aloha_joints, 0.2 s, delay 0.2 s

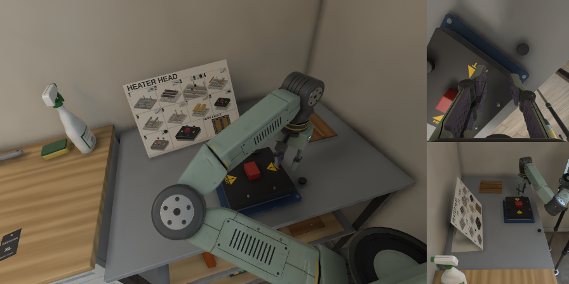R joints -61 104 61 125 61 104 162, 560 -30 958, 0 0 -100, -80 -60 0, 34. Torso joints 580. Base. Camera 211 235 1459, 71 -10 -69, -25 -96 -11
[-1.062, 1.809, 1.072, 2.186, 1.073, 1.817, 2.820, 0.29, 0.580, 0.000, 0.000, 0.000]

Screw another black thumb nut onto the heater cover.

[-0.985, 1.894, 1.177, 2.126, 1.081, 1.713, 2.439, 0.29, 0.580, 0.000, 0.000, 0.000]
